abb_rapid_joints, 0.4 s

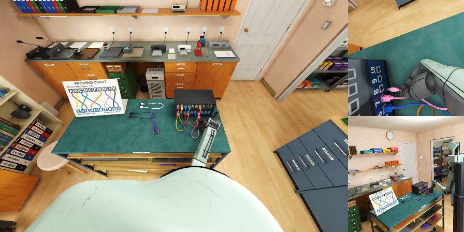R joints -4 14 92 14 -80 113, 689 129 893, 48 75 -45, 7 -55 -83, 0, tips 19 48 150, 22 65 151, 8 52 89, -13 49 80. Torso joints 703. Base. Head 30 52. Camera 95 37 1677, 53 31 -79, 50 -87 0
MoveAbsJ [-3.8,14.1,92.3,14.2,-79.6,113.3], vmax, fine, tool0;
g_MoveTo 0.0;
Set_thumb [19.2,48.2,149.9];
Set_index [22.0,64.6,151.0];
Set_middle [7.8,51.8,89.2];
Set_ring [-13.3,48.6,80.0];
Set_torso [703.2];
Set_base [0.0,0.0,0.0];
Set_head [30.0,52.0];

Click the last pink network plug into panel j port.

MoveAbsJ [-3.6,14.0,92.2,14.6,-79.3,113.1], vmax, fine, tool0;
Set_thumb [21.2,64.4,143.8];
Set_index [25.0,48.5,145.0];
Set_middle [7.7,52.0,83.3];
Set_ring [-13.3,48.7,74.1];
Set_head [29.9,52.0];
